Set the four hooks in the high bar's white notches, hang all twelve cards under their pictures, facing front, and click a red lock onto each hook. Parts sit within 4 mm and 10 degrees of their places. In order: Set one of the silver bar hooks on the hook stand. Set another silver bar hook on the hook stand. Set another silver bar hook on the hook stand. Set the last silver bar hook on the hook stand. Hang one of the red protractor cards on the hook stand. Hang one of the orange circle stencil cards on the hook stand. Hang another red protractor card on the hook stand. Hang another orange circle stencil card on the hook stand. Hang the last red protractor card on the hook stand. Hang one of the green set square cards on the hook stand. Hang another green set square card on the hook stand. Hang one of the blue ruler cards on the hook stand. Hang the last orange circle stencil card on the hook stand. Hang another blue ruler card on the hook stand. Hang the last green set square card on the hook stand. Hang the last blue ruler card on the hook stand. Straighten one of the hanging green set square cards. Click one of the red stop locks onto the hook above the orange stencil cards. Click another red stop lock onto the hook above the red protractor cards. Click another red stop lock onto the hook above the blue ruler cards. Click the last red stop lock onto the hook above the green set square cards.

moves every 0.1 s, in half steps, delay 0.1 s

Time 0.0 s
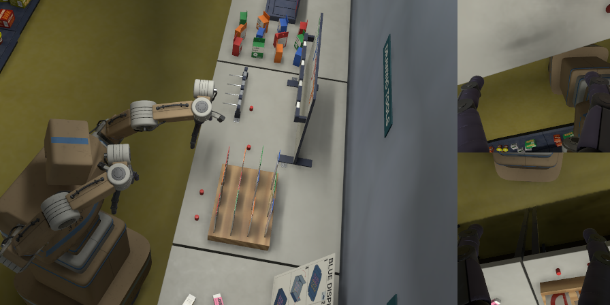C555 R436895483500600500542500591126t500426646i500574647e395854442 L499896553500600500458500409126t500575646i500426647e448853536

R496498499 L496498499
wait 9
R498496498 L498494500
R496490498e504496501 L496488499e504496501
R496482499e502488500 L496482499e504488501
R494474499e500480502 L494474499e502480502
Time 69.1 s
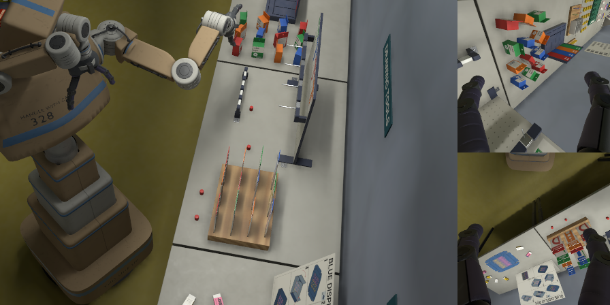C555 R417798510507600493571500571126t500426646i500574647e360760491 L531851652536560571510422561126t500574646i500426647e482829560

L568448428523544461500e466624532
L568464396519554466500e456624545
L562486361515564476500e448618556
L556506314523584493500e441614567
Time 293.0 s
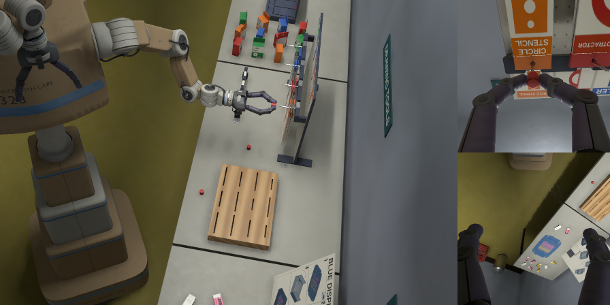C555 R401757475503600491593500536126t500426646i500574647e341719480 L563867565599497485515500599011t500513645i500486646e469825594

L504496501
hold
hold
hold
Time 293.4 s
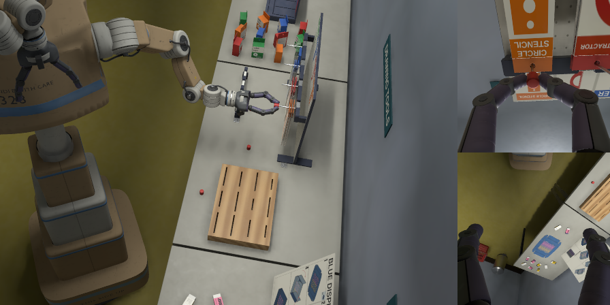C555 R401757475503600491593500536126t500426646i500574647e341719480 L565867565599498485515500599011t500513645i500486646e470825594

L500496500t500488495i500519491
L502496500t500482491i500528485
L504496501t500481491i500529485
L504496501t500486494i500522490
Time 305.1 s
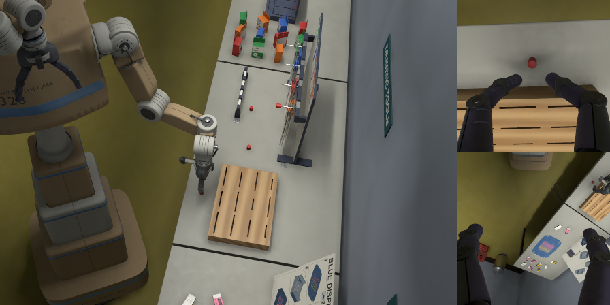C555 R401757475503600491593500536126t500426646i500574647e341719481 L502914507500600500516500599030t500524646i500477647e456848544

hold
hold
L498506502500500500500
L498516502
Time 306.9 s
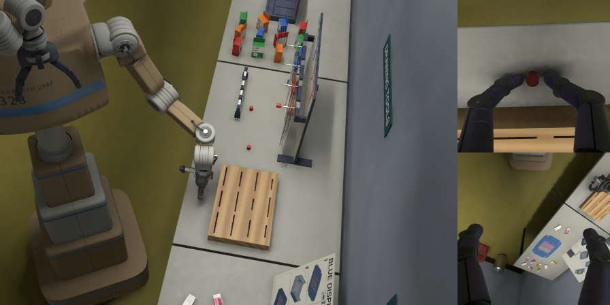C555 R401757475503600491593500536126t500426646i500574647e341719481 L502928508500600500516500599024t500520646i500480647e463846552

Lt500495500i500505500
Lt500495500i500505500
Lt500495500i500505500
Lt500498499i500503498
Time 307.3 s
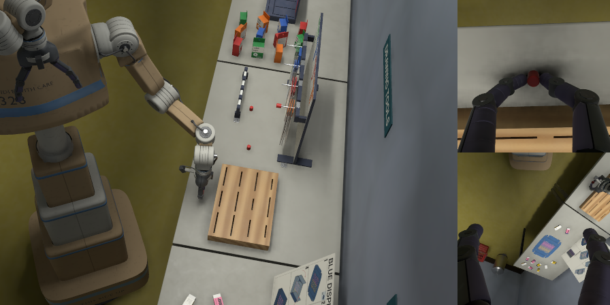C555 R401757475503600491593500536126t500426646i500574647e341719481 L502928508500600500516500599013t500515646i500485647e463846552

Lt500496498i500508497
Lt500493496i500513494
Lt500492497i500513495
Lt500491497i500513495
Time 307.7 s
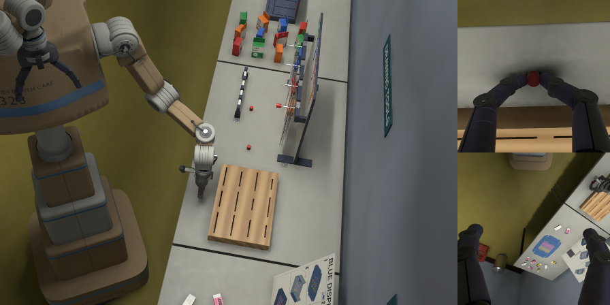C555 R401757475503600491593500536126t500426646i500574647e341719481 L502928508500600500516500599011t500514646i500486646e463846552

hold
Lt500493497i500510496
Lt500496498i500507498
Lt500497499i500505499
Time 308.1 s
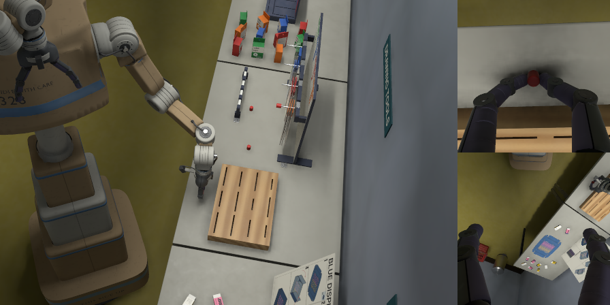C555 R401757475503600491593500536126t500426646i500574647e341719481 L502928508500600500516500599011t500514646i500486646e463846552

L496484499
L498470502i500506498
L504454513499500494500
L515444528498500486500t500496498
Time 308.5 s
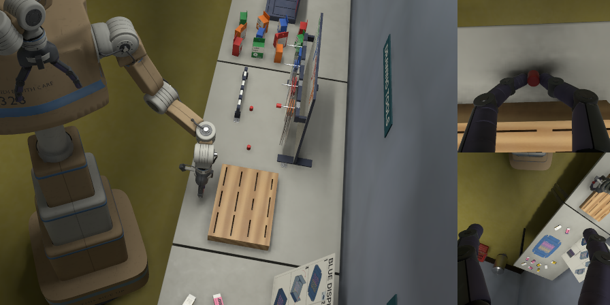C555 R401757475503600491593500536126t500426646i500574647e341719481 L502925508501600500516500599012t500514646i500486647e462846551

L528442552497500473500
L537446569496500465500t500495498i500508497
L544448580495500461500t500494498i500509497
L546448581493500459500t500493498i500510496
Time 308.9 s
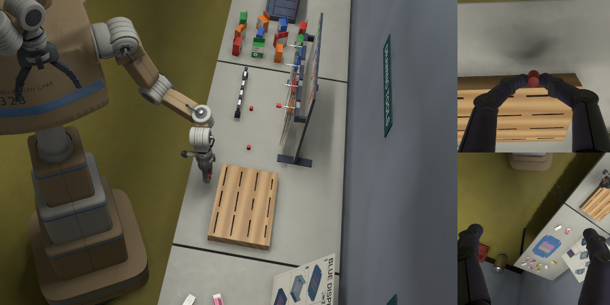C555 R401757475503600491593500536126t500426646i500574647e341719481 L509914519520598497515499599012t500514646i500486647e456847562

L546448579493500459500t500492497i500512495e502440639
L545448576491502459500t500492497i500513495e507422634
L545448576491502459500
L545448576493502459500
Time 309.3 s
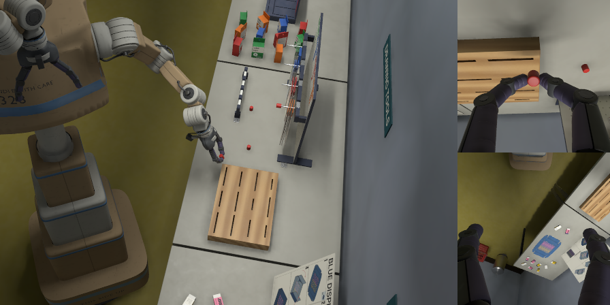C555 R401757476503600491593500536126t500426646i500574647e341719481 L519904535546588493516500599011t500514646i500486646e456836589

L546450579493500459500
L548450579494500457500
L548448583494500455500
L548448583494500455500
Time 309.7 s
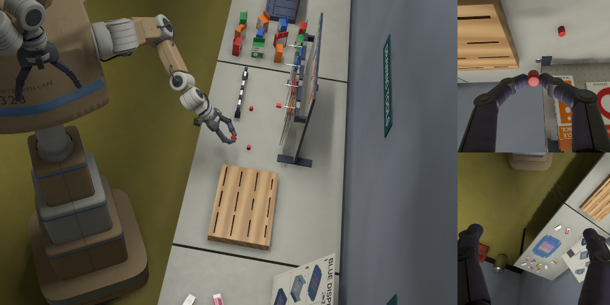C555 R401757475503600491593500536126t500426646i500574647e341719480 L530894550569572488516500599011t500514646i500486646e456821605

L547450585494498455500
L550452583494498457500
L548452581494498457500
L548452579493500459500
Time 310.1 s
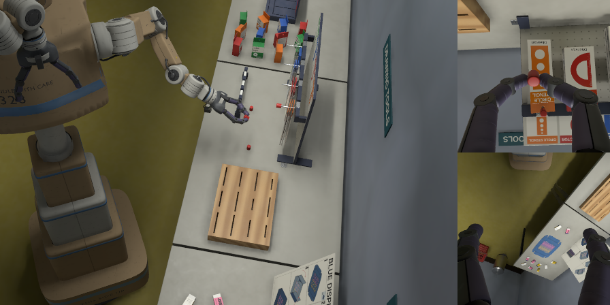C555 R401757475503600491593500536126t500426646i500574647e341719480 L541883566587548486516500599011t500514646i500486646e449817610

L546452581493500459500
L548452579493500459500t500493497i500510496
L547452577494498457500t500492497i500511496
L543456570493498461500i500512495
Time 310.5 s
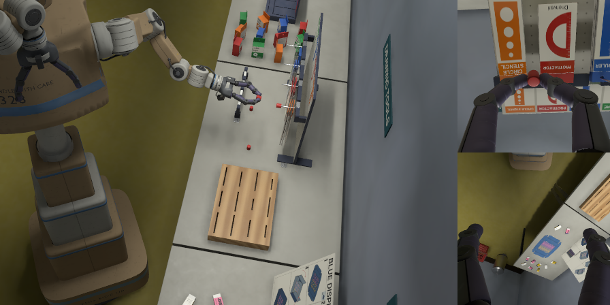C555 R401757476503600491593500536126t500426646i500574647e341719480 L551873583597520484516500599011t500514646i500486646e447819610

L533466555494500469500
L522474535497500479500t500493497i500510496
L510486517t500496498i500506498
Li500505499
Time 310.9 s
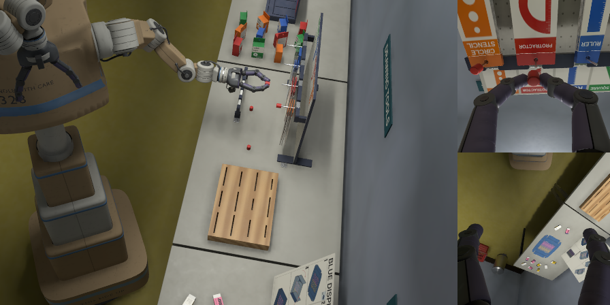C555 R401757476503600491593500536126t500426646i500574647e341719480 L558867593599501484516500599011t500514646i500486646e449826604

Lt500496499
L496496499i500505498
L498496500
L504496501500500498500
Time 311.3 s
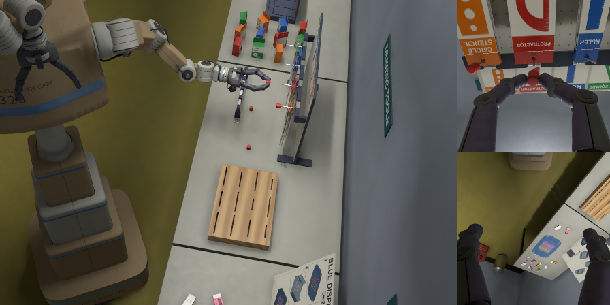C555 R401757476503600491593500536126t500426646i500574647e341719480 L558867593599500484516500599012t500514646i500486647e449826604

L512496498501500496500
L523494495499498496500
L529494494499498496500
L531494496
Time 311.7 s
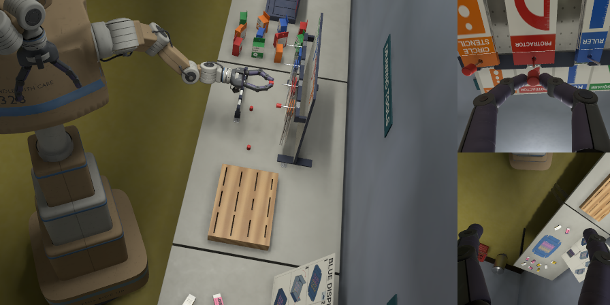C555 R401757476503600491593500536126t500426646i500574647e341719480 L562866592599498485515500599012t500514646i500485647e452828601

L531494496500500498500
L525496497500500498500
L518496498
L508496499
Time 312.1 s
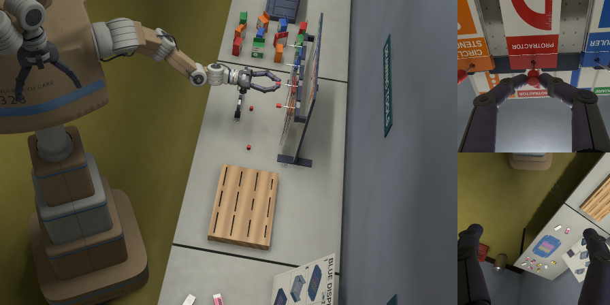C555 R401757475503600491593500536126t500426646i500574647e341719480 L568866592599496485515500599012t500514646i500485647e457830597

L504494499
hold
L498496500
hold
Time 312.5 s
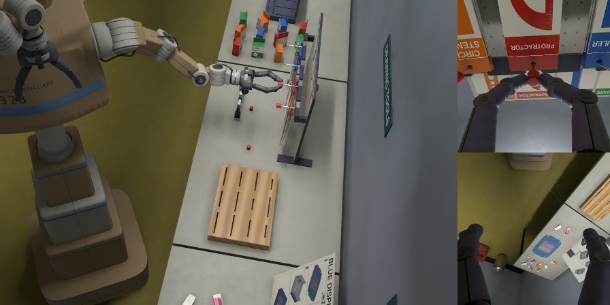C555 R401757475503600491593500536126t500426646i500574647e341719480 L570866591599496485515500599012t500514646i500485647e459830596

hold
L500496500
L502496500t500494497i500510496
L504494501t500491496i500514494
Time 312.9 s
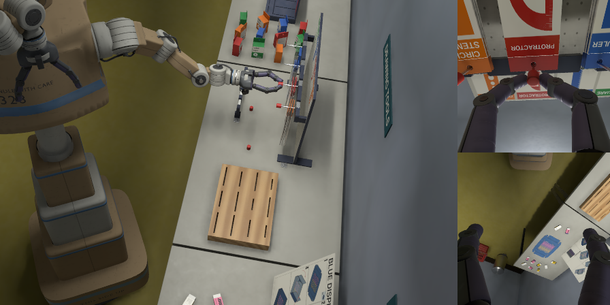C555 R401757475503600491593500536126t500426646i500574647e341719480 L570866591599496485515500599012t500514646i500485647e459830596

L504494501t500493497i500511496
Lt500498499i500503499
Lt500502501i500498501
Lt500504500i500496500
Lt500505500i500495500
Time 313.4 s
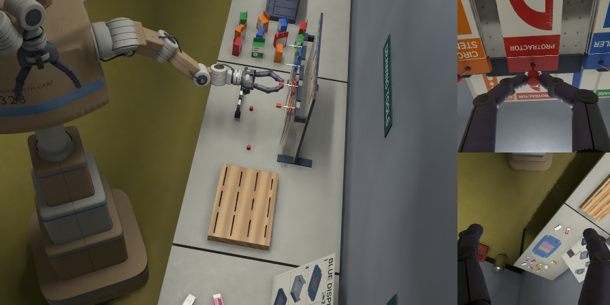C555 R401757475503600491593500536126t500426646i500574647e341719480 L571866591599496485515500599012t500514646i500485647e460830595

hold
Li500498500
hold
L494496501
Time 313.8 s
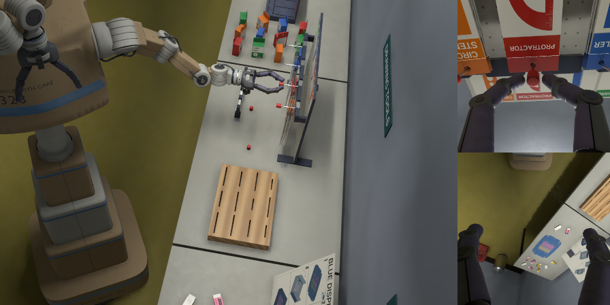C555 R401757475503600491593500536126t500426646i500574647e341719480 L571866591599496485515500599022t500519646i500481647e460830595

L486498502
L475498505
L471498506500500502500
L471496504
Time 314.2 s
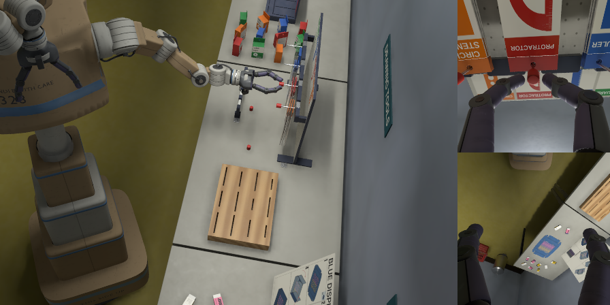C555 R401757475503600491593500536126t500426646i500574647e341719480 L569866592599497485515500599022t500519646i500481647e458830596

hold
L492496501
hold
Lt500496500i500505500
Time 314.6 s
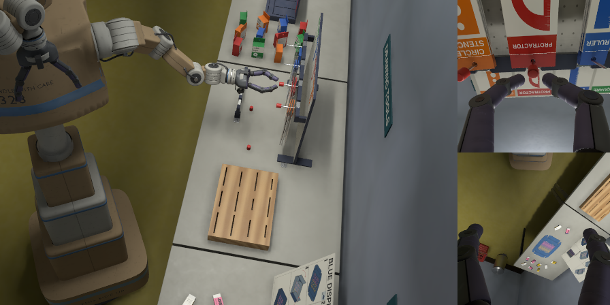C555 R401757476503600491593500536126t500426646i500574647e341719480 L565866592599497485515500599022t500519646i500481647e455829599

hold
Lt500496500i500505500
Lt500496500i500505500
L496496501t500496500i500505500
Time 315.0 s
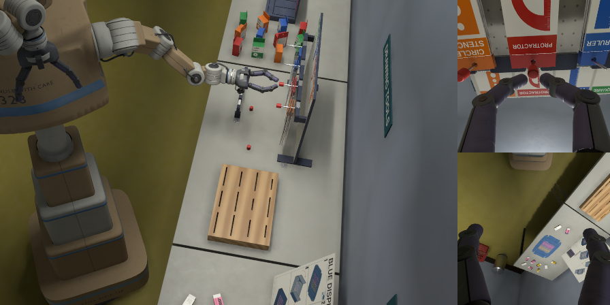C555 R401757475503600491593500536126t500426646i500574647e341719480 L566866592599497485515500599014t500515646i500485647e455829599

Lt500496500i500505500
Lt500496500i500505500
Lt500496500i500505500
Lt500496500i500505500
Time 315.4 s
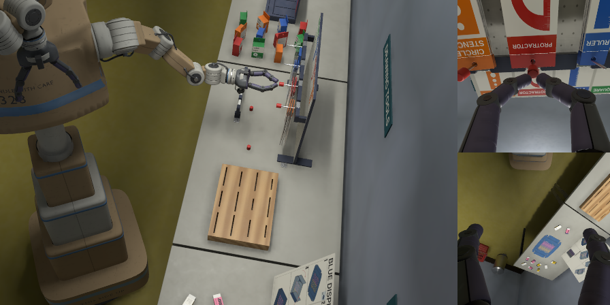C555 R401757475503600491593500536126t500426646i500574647e341719480 L566866592599497485515500599004t500511646i500490647e455829599

Lt500496500i500504500
Lt500499500i500503499
L500496500t500492496i500514493
L504496499t500490495i500517492
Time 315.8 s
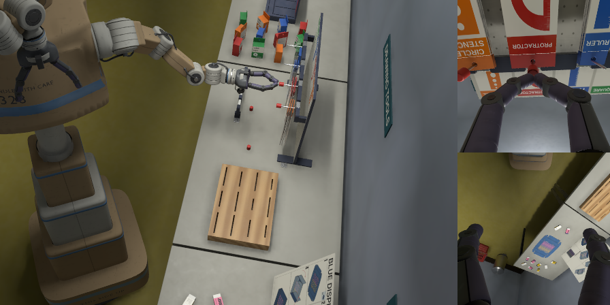C555 R401757475503600491593500536126t500426646i500574647e341719480 L566866592599497485515500599000t500508646i500494647e455829599

L510496497t500497499i500506498
L515496496
L521494497i500504499
L527494495t500497498i500503499
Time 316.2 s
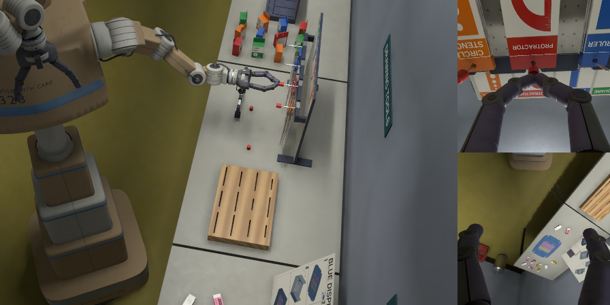C555 R400757476504600491593500536126t500426646i500574647e341719480 L567866592599497485515500599000t500508646i500496645e457829597

L529496496t500493497i500508497
L529496496t500485493i500518491
Lt500478488i500528484
hold
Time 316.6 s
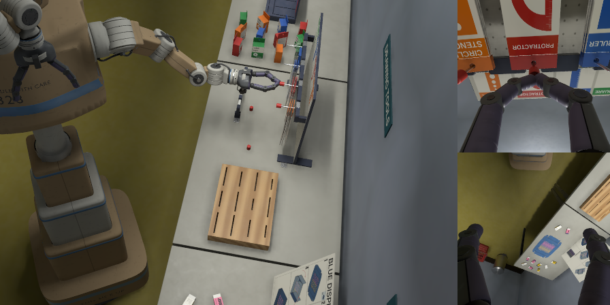C555 R399757476504600491593500536126t500426646i500574647e342719481 L568866592599497485515500599000t500508645i500496644e458830596

hold
L527496495
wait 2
L519496494
L511496495
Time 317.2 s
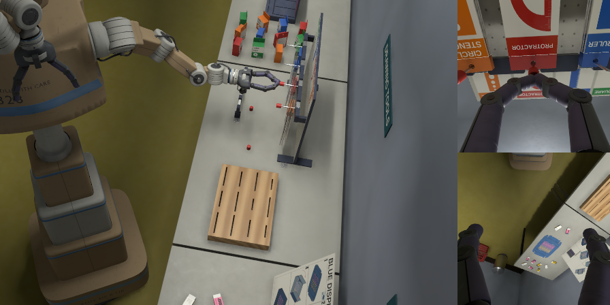C555 R399757476504600491593500536126t500426646i500574647e342719481 L568866592599497485515500599000t500507645i500497643e459830596

L502496498
L496496499t500480489i500527485
L496496499t500487493i500518491
Lt500502499i500499499
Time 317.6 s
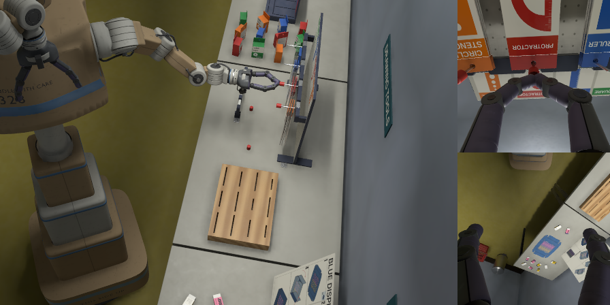C555 R401757476503600491593500536126t500426646i500574647e342719481 L567866592599498485515500599000t500507645i500497644e457829597

Lt500512501i500486502
Lt500512501i500484502
Li500485503
Li500486503
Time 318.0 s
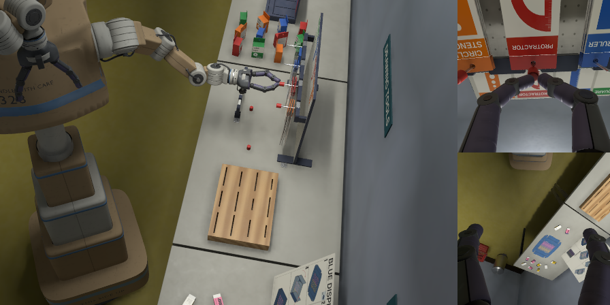C555 R401757476503600491593500536126t500426646i500574647e342719480 L567866592599497485515500599008t500516646i500491644e457829598

Li500494501
Li500498500
L504496501i500501500
L512496500
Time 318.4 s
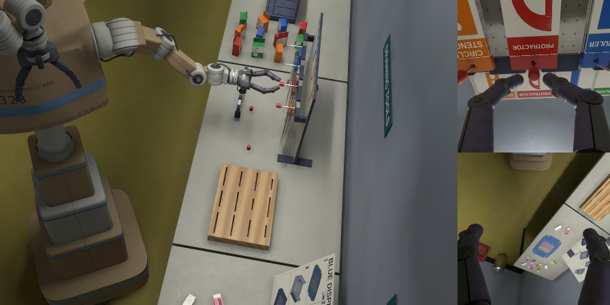C555 R401757475503600491593500536126t500426646i500574647e341719480 L567866592599497485515500599024t500520646i500479647e457829598

L516496498
L515496496
L508494497
hold
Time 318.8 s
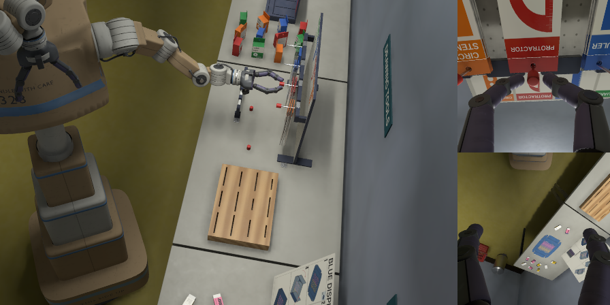C555 R401757475503600491593500536126t500426646i500574647e341719480 L571866591599497485515500599023t500520646i500480647e460830595

hold
Lt500494500i500505500
hold
Li500505500
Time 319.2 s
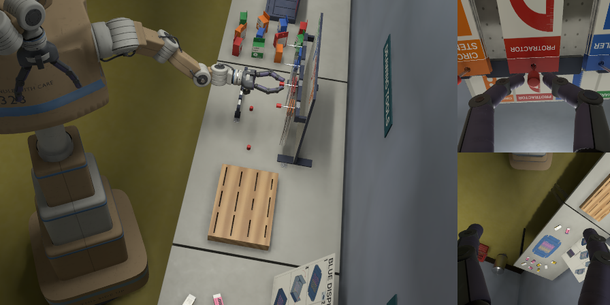C555 R401757475503600491593500536126t500426646i500574647e341719480 L571866591599497485515500599022t500519646i500481647e460830595

Lt500494500i500506500
Lt500499500i500503500
Lt500492497i500511496
Lt500486493i500521490
Lt500480490i500528485
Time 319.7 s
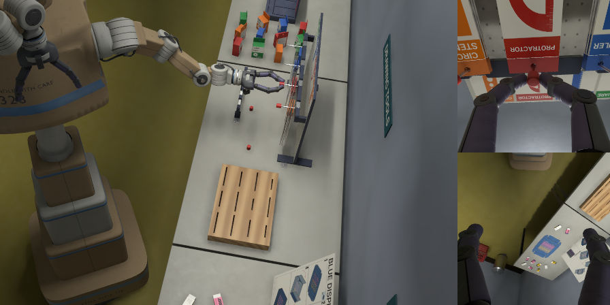C555 R401757476503600491593500536126t500426646i500574647e341719480 L571866591599497485515500599012t500514647i500485647e460830595

hold
L494498501t500479489i500529484
L492498501t500479489i500530483
L490498501
L488498500
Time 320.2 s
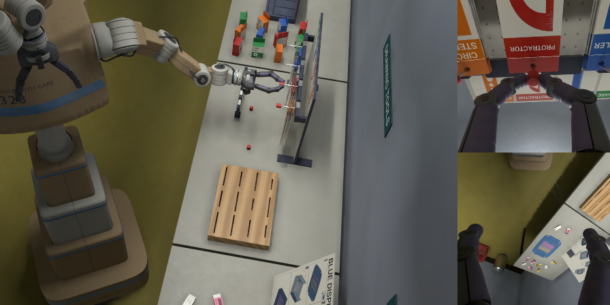C555 R401757475503600491593500536126t500426646i500574647e341719480 L571866591599497485515500599009t500512646i500487646e460830595

L488498502
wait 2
Lt500489495i500516493
Lt500499500i500501500
Lt500502500i500498500
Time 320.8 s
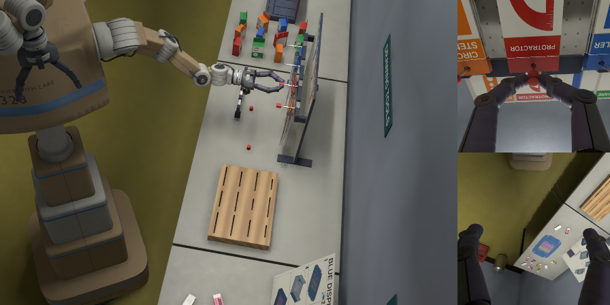C555 R401757475503600491593500536126t500426646i500574647e341719480 L571866591599497485515500599009t500513646i500487646e460830596

Lt500504500i500496500
Lt500509499i500492499
Lt500509499i500491499
Lt500506500i500494500
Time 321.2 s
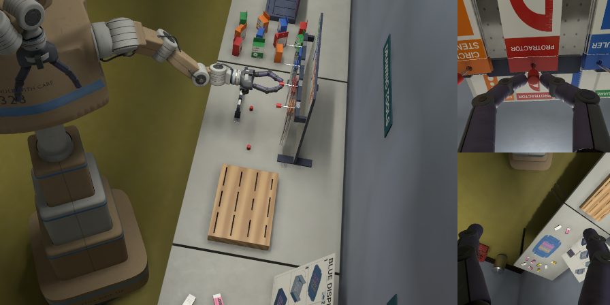C555 R401757475503600491593500536126t500426646i500574647e341719480 L570866591599497485515500599018t500517646i500483647e459830596

hold
L492496501
L481494504
L461496507
